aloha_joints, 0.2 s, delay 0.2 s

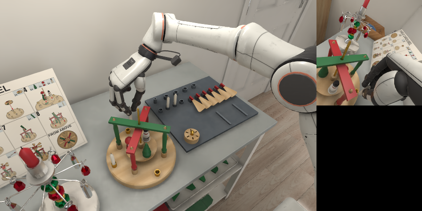R joints -6 33 67 13 91 -113, 677 214 145, -5 5 -100, 10 99 4, 1, tips 21 55 176, 34 77 178, 9 78 177, -14 61 81, -31 59 73. Torso joints 395. Base. Camera 188 417 644, 61 -40 -68, -55 -84 1
[-0.105, 0.583, 1.176, 0.232, 1.589, -1.971, 0.01, 0.021, 0.055, 0.176, 0.034, 0.077, 0.178, 0.009, 0.078, 0.177, -0.014, 0.061, 0.081, -0.031, 0.059, 0.073, 0.395, 0.000, 0.000, 0.000]

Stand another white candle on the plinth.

[-0.152, 0.671, 1.107, 0.203, 1.674, -2.119, 0.00, 0.023, 0.061, 0.174, 0.033, 0.074, 0.177, 0.009, 0.077, 0.177, -0.015, 0.060, 0.081, -0.030, 0.059, 0.073, 0.395, 0.000, 0.000, 0.000]
